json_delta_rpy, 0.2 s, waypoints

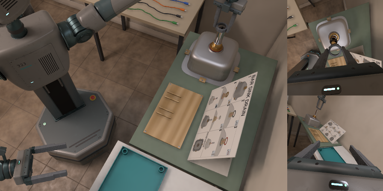R 564 -85 244, 33 93 -14, 88 -25 41, 128. L 416 823 300, 1 -1 -100, 93 38 0, 57. Base. Camera 968 46 1194, -43 25 -87, 54 84 -2

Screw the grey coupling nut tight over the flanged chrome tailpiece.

{"right": {"position": {"x": -0.1, "y": -0.3, "z": 0.1}}, "left": {"position": {"x": -14.7, "y": 27.9, "z": -11.6}, "rotation": {"roll": 0.4, "pitch": 0.2, "yaw": 5.5}, "grip": 0.34}}
